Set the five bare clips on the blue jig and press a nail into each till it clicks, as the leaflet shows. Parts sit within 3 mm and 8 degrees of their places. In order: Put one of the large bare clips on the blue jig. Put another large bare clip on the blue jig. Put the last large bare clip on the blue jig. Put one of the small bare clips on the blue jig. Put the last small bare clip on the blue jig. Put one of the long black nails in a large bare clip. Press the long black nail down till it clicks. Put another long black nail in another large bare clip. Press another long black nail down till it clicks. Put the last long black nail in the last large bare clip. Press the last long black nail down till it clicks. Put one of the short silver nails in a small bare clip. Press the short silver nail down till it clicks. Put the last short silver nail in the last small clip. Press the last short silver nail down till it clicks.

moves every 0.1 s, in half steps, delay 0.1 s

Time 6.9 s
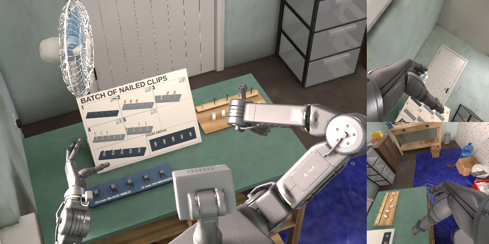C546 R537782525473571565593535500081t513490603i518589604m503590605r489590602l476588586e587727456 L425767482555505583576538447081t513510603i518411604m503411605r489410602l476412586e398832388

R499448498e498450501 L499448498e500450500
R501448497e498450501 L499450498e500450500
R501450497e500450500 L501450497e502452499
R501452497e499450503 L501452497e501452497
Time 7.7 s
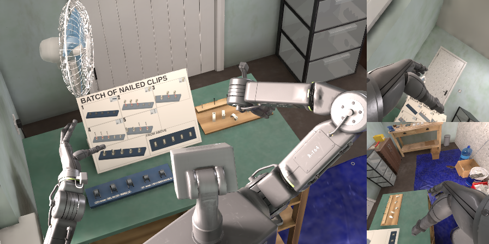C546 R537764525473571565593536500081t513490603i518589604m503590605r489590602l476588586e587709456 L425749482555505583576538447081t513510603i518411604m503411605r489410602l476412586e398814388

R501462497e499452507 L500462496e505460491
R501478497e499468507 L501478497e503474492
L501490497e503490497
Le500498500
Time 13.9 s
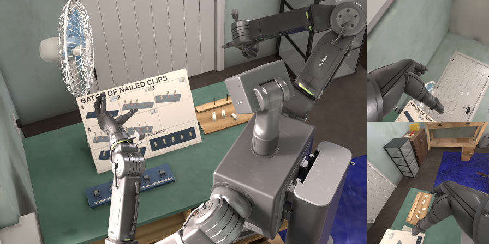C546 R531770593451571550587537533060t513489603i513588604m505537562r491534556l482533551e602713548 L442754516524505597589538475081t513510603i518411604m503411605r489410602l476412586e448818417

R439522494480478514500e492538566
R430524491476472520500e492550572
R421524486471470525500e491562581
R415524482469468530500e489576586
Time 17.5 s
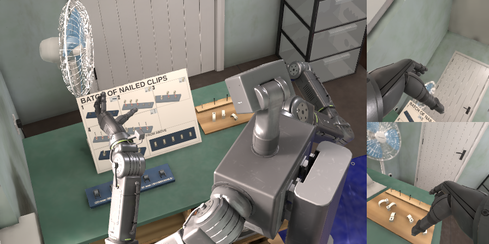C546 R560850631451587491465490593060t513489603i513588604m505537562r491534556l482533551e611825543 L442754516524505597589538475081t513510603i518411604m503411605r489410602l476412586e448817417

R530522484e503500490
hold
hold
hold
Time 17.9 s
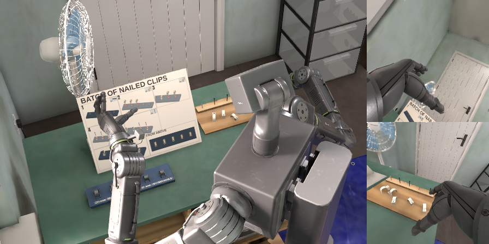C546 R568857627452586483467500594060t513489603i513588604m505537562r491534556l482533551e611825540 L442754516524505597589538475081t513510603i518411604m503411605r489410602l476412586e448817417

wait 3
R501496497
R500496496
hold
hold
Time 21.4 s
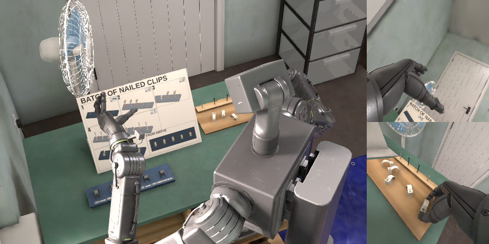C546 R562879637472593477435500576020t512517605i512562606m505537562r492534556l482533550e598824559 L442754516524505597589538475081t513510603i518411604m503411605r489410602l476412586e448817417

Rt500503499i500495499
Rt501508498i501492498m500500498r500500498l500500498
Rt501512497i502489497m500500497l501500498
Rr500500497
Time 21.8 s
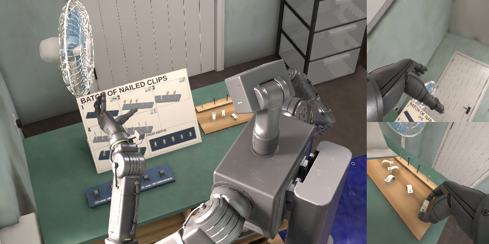C546 R561879637472593477435500576019t513517605i512560606m505537561r492534555l482533550e598824559 L442754516524505597589538475081t513510603i518411604m503411605r489410602l476412586e448817417

Rt501512498i502488498m500500497l501500498
Rm500500497r500500498
Rr500500498l500500498
hold
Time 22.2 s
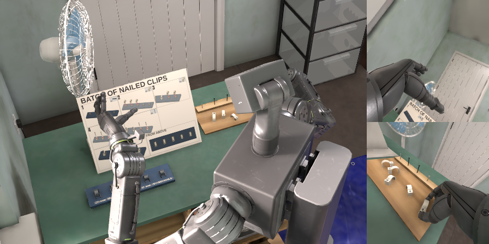C546 R561879637472593477435500576018t513518604i513560606m505537557r492533552l483533547e598824559 L442754516524505597589538475081t513510603i518411604m503411605r489410602l476412586e448817417

Rm500500497r500500498l500500498
hold
Ri500488497r500500498l500501498
Rm500501498r500501498
R501490497
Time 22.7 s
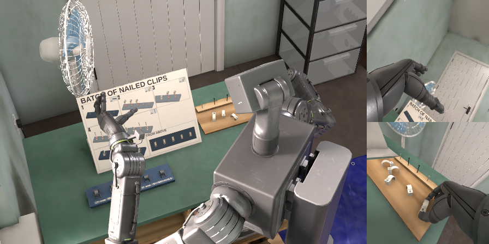C546 R561879637472593477435500576018t513518605i513560606m505537554r492533550l482533545e598824559 L442754516524505597589538475081t513510603i518411604m503411605r489410602l476412586e448817417

R501478497
R501456497502502499500r500501499l500501499
R498436494
R481422480500504500500
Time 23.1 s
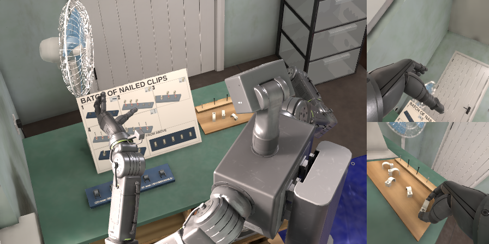C546 R561876637473593477436500577018t513518605i512560606m505538553r492534548l482534544e600823559 L442754516524505597589538475081t513510603i518411604m503411605r489410602l476412586e448818417

R460418460
R436434437499504503500r499501499l500501499
R419458422501506502500
R409480412
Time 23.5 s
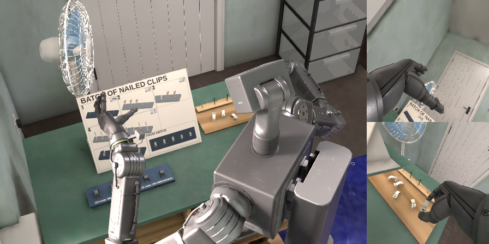C546 R556863632472594478437500578018t513518605i512560606m505538553r492535548l482535543e606822554 L442754516524505597589538475081t513510603i518411604m503411605r489410602l476412586e448818417

R403490409498506501500
R401496408498506501500
R402498410499506503500
R400498411499506503500
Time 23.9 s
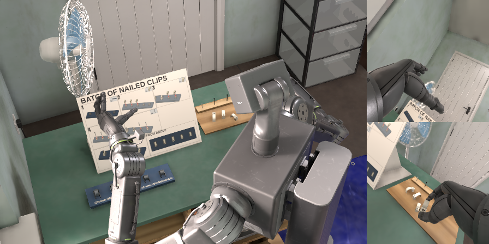C546 R539860617472594479441500581018t513518605i512560606m505538553r491536547l481536543e607827546 L442754516524505597589538475081t513510603i518411604m503411605r489410602l476412586e448818417

R400498413499506503500
R399498415499506503500
R398498418501506502500
R397498421501508502500
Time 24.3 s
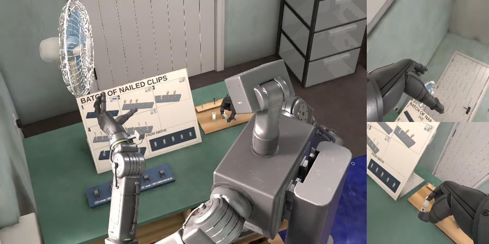C546 R521860602471593480444500583018t513518605i512560606m505538553r491536547l481536543e601833540 L442754516524505597589538476081t513510603i518411604m503411605r489410602l476412586e448818417

R395498421500508500500
R395496421500508500500t499511497i502489497r500501500
R394496424500506500500
R394496424501506502500
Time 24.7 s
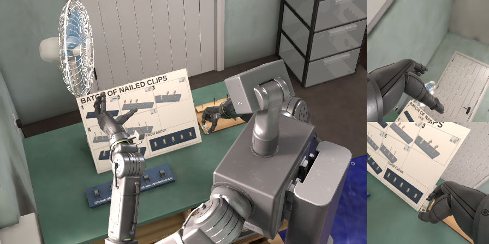C546 R503860588470594482448500586018t513518605i512560606m505538553r491536547l481536543e589840536 L442754516524505597589538476081t513510603i518411604m503411605r489410602l476412586e448818417

R393498427499506503500
R393498427499506503500t502512498e411522482
R391498427500506500500e416512499
R391498427500508500500e422502520
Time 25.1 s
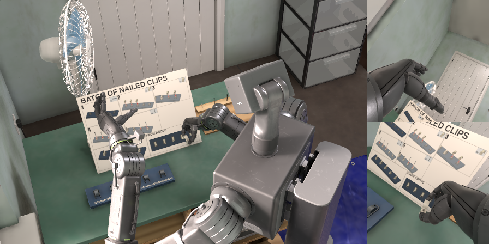C546 R483860575469593483452500588019t511518604i512560605m505538553r491536547l481536543e573846532 L442754516524505597589538476081t513510603i518411604m503411605r489410602l476412586e448818417

R392498429501508502500e421496529
R392498429501506502500e417492529
R394498428501506502500e410490517
R394498430498506501500e400488493
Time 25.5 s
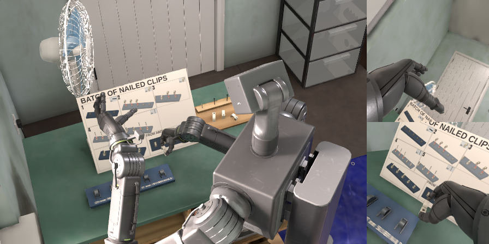C546 R464860562468593485456499590018t512518604i512560605m505538553r491536547l481536543e559846535 L442755516524505597589538476081t513510603i518411604m503411605r489410602l476412586e448818417

R393498431498506501500e396486473
R392498429498506501500e396482460
R392498429501506502500e396474460
R394502428501506502500e399464480
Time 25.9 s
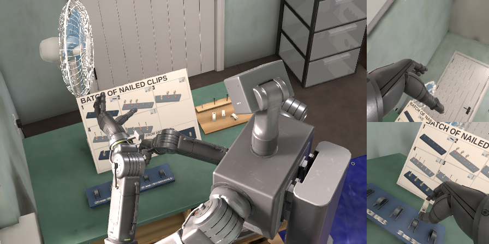C546 R444860550467593486460500592018t512518604i512560605m505538553r491536547l481536543e541843532 L442754516524505597589538476081t513510603i518411604m503411605r489410602l476412586e448818417

R396508429e402454503
R409522439498504501500e413450513
R428534454498504501500e428454514
R457546472e454466514
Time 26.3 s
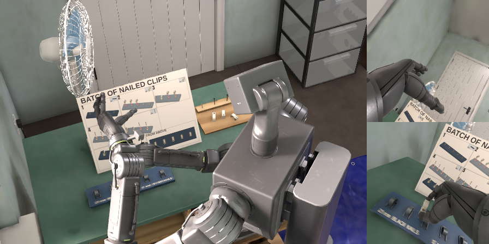C546 R425862538467593488463499593018t512518604i512560605m505538553r491536547l481536543e523836530 L442755515524505597589538476081t513510603i518411604m503411605r489410602l476412586e448818417

R482550488e477480518
R497542499e492490518
R503530503e498494516
hold
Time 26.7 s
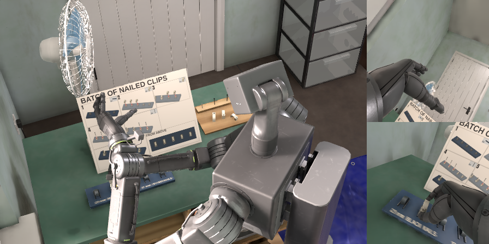C546 R419870534466593488464499593018t512518604i512560605m505538553r491536547l481536543e518832533 L442754515524505597589538476081t513510603i518411604m503411605r489410602l476412586e448818417

hold
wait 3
R503500501
hold
hold
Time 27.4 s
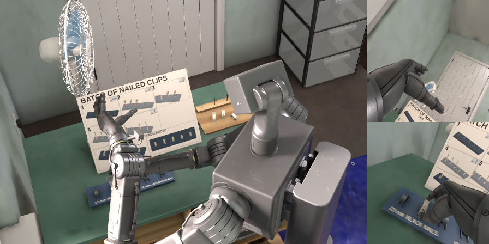C546 R419872534466593487464500593018t512518604i512560605m505538553r491536547l481536543e518831534 L442754515524505597589538476081t513510603i518411604m503411605r489410602l476412586e448818417

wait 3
R504498500
hold
hold
R503500501
hold
hold
R503498501
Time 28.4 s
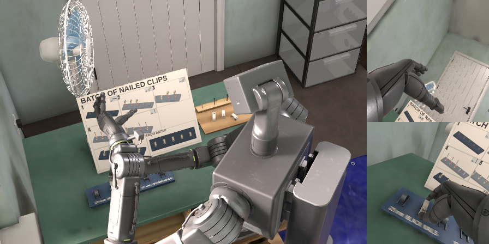C546 R419872535466593487464500593018t512518604i512560605m505538553r491536547l481536543e518831534 L442754515524505597589538476081t513510603i518411604m503411605r489410602l476412586e448818417

R502500506500502500500
R501502508500506500500e492492507
R501504508e489488511
R500508506e490488513
R501508504
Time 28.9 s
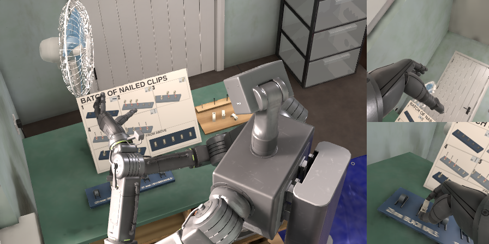C546 R419873536466593488466500594018t512518604i512560605m505538553r491536547l481536543e517831535 L442754515524505597589538476081t513510603i518411604m503411605r489410602l476412586e448818417

R503510501499500498500
R503510501
R503510501
R503510501
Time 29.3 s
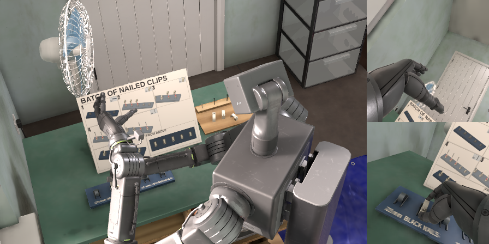C546 R419875536467594488466500594018t512518604i512560605m505538553r491536547l481536543e516830536 L442754515524505597589538476081t513510603i518411604m503411605r489410602l476412586e448818417

R503510501
R502508499
hold
hold
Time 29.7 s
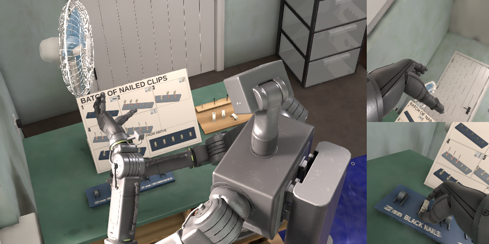C546 R419877536467594488466500594019t512518604i512560605m505538553r491536547l481536543e516830535 L442754515524505597589538476081t513510603i518411604m503411605r489410602l476412586e448818417

hold
R503500501t501509499i501492499
R503502501t500503500i500497500
Rt500499500i500501500
Rt500499500i500501500
Rt500498500i500502500
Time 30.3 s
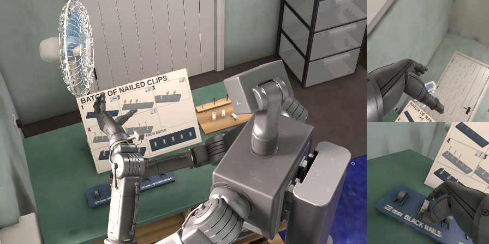C546 R419877536467594488466500594020t512517605i512561606m505538553r491536547l481536543e516830535 L442754515524505597589538476081t513510603i518411604m503411605r489410602l476412586e448818417

Rt500498500i500502500
Rt500494500i500506500m500500501r500499501l500499501
Ri500506500m500499505r500500503l501498502
Rm500498506r500499504l501497504
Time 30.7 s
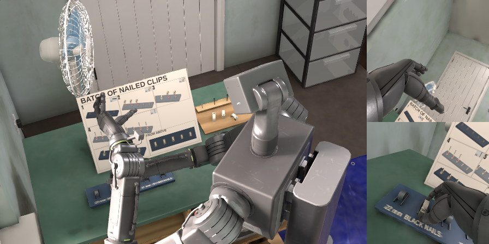C546 R419877536467594488466500594026t512513605i512565606m505538553r491536547l481535543e516830535 L442754515524505597589538476081t513510603i518411604m503411605r489410602l476412586e448818417

Rm500499506r500497504l500499504
Rm500500505r500498505
Rl500500501
Rl501500501
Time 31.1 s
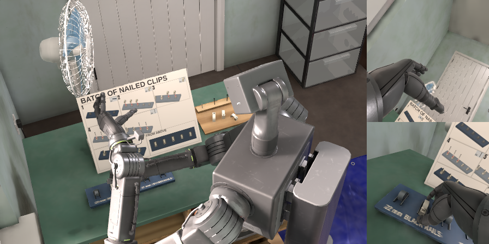C546 R419877536467594488466500594030t512510605i512568606m505536561r491533553l481533547e516830535 L442754515524505597589538476081t513510603i518411604m503411605r489410602l476412586e448818417

Rm500500501r500500502l501500501
hold
R504496499l500500501
R504488499l500500501
R504474500l500500501
R503448503501502502500l500500501
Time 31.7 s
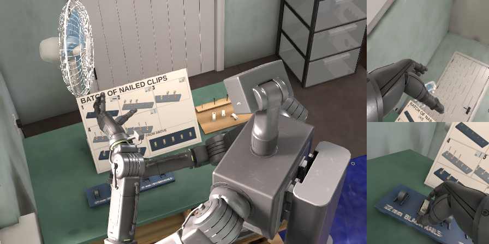C546 R419877536467594488466500594030t512510605i512568606m505536562r491534555l482533549e516830535 L442754515524505597589538476081t513510603i518411604m503411605r489410602l476412586e448818417

R509430505
R529428514499504503500
R551436525e548544470
R576454545499504503500e572566428
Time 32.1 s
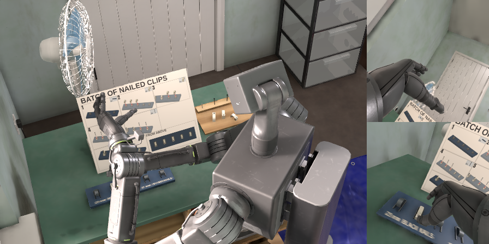C546 R421867537466593488467500595030t512510605i512568606m505536562r491534556l482533549e518830538 L442754515525505597589538475081t513510603i518411604m503411605r489410602l476412586e448818417

R597472560501508502500e586568414
R613488571501510502500e591554442
R617498572501510502500e593542469
R615502572501510502500e593532491
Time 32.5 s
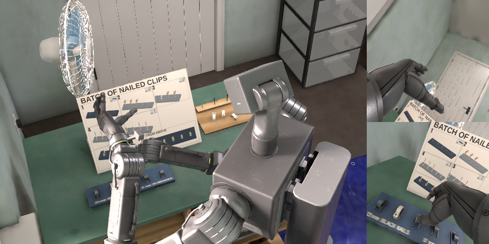C546 R436860545464593488470501595030t512510605i512568606m505536562r491534556l482533550e532841527 L442754515525505597589538475081t513510603i518411604m503411605r489410602l476412586e448818417

R614502571501510502500e594524503
R614500569501510504500e594518514
R616500568501508504500e601512531
R616500568501508502500e603504536
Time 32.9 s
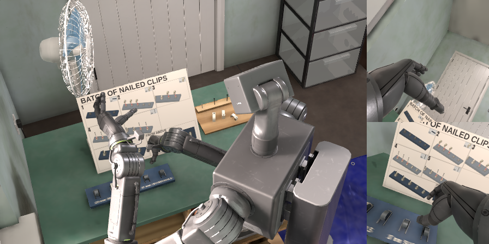C546 R455860558462592490475500597030t512510605i512568606m505536562r491534556l482533550e549846527 L442754516525505597589538475081t513510603i518411604m503411605r489410602l476412586e448817417

R613502567499508503500
R611500568499510503500e594494510
R612500569499510503500e593492506
R612500569501510502500e592486509
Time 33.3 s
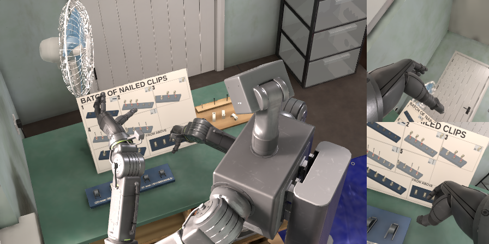C546 R475860570459591492480500598030t512510605i512568606m505536562r491534556l482533550e567846531 L442754516525505597589538475081t513510603i518411604m503411605r489410602l476412586e448817417

R611500572501510504500e595478518
R608500575501510504500e597468528
R604500577500508504500
R601498580499508503500
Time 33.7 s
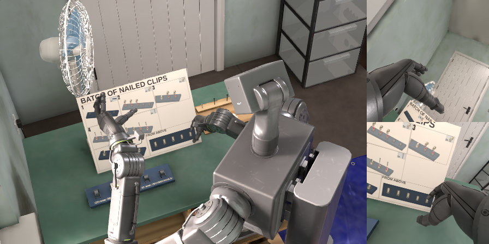C546 R494860583456590494486500599030t512510605i512568606m505536562r491534556l482533550e584843534 L442754516525505597589538475081t513510603i518411604m503411605r489410602l476412586e448818417

R598498584501508502500
R592498590501510502500
R582498598501508504500e547464531
R568502606501508504500e530466542
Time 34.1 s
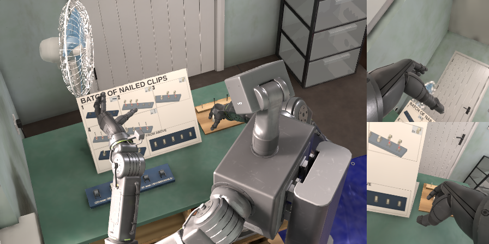C546 R512860598455589496491500600030t512510605i512568606m505536562r491534556l482533550e598836537 L442754516525505597589538475081t513510603i518411604m503411605r489410602l476412586e448818417

R554506614501508504500e512470551
R542520610501508502500
R530540598501508502500
R517558571501508502500
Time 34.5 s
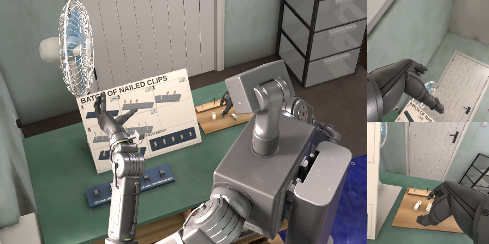C546 R522862618452588497495500600030t512510605i512568606m505536562r491534556l482533550e601831546 L442754516524505597589538475081t513510603i518411604m503411605r489410602l476412586e448817417

R506568536
R500564511
R497552499
R497538497
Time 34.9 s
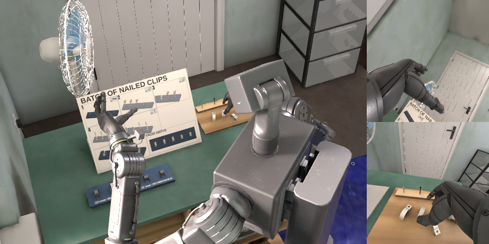C546 R524873627451587499498500600030t512510605i512568606m505536562r491534556l482533550e597832548 L442754516524505597589538475081t513510603i518411604m503411605r489410602l476412586e448818417

R497526497
R499516496
hold
R501502497
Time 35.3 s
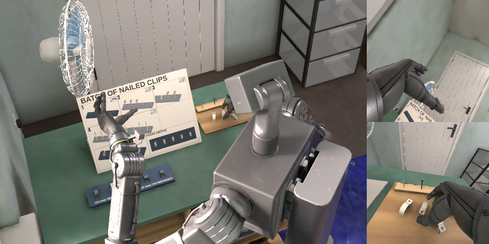C546 R523878627452587499498500600030t512510605i512568606m505536562r491534556l482533550e595833548 L442754516524505597589538475081t513510603i518411604m503411605r489410602l476412586e448818417

hold
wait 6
R499498496
hold
hold
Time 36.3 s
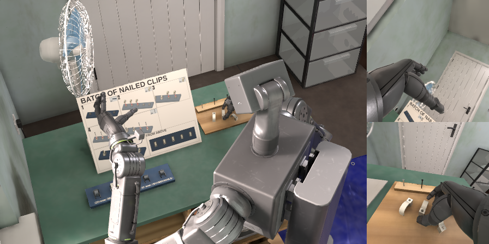C546 R523879627452588499498500600030t512510605i512568606m505536562r491534556l482533550e595834547 L442754516524505597589538475081t513510603i518411604m503411605r489410602l476412586e448818417

hold
Rt500503500i500497500
R501500497t500505500i500495500
R501500497500498500500
Rt500505500i500494500
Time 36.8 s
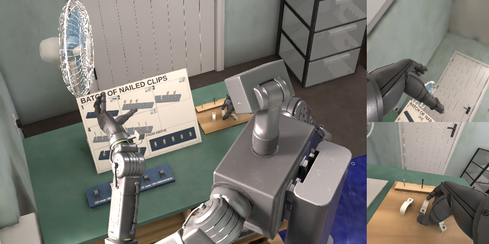C546 R523879627452587499498500600027t512512605i512566606m505536562r491534556l482533550e595834547 L442754516524505597589538475081t513510603i518411604m503411605r489410602l476412586e448818417

Rt500504500i500494500
Rt500504500i500494500
Rt500504500
Rt501504499i501495499
